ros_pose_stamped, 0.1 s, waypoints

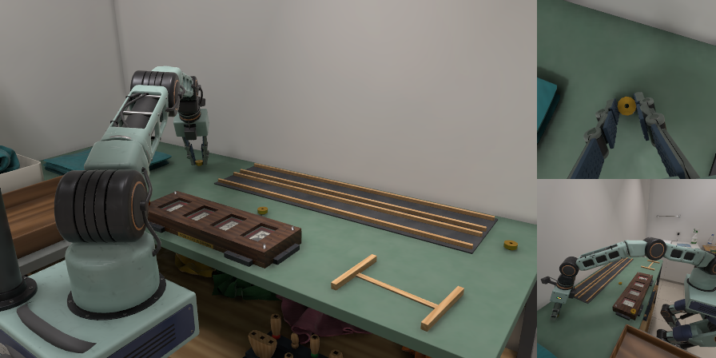R 693 500 39, 38 29 -88, 61 -79 0, 26. Base. Camera -336 -601 512, 73 58 -35, 61 -79 -3
pose: {position: {x: 0.6926, y: 0.4999, z: 0.0386}, orientation: {x: -0.918, y: -0.311, z: -0.234, w: 0.081}}
gripper: {position: 0.0260}
base: {forward: 0.0000, left: 0.0000, turn_left: 0.000}

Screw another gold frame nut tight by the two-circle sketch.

pose: {position: {x: 0.6848, y: 0.4939, z: 0.0764}, orientation: {x: -0.919, y: -0.308, z: -0.234, w: 0.081}}
gripper: {position: 0.0168}
base: {forward: -0.0002, left: 0.0003, turn_left: 0.000}
